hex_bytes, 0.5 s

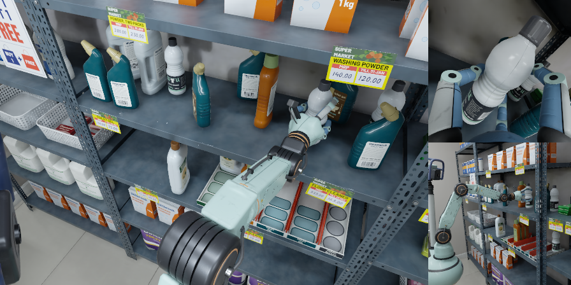R 304 546 714, 55 -2 84, 83 -4 -55, 75, tips 0 -35 147, 39 33 147, -40 32 147. Base. Camera 1071, 0 69 72, 100 0 0

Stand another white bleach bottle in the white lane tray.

814732691BCC82480892B800800800800800800800800800800800800
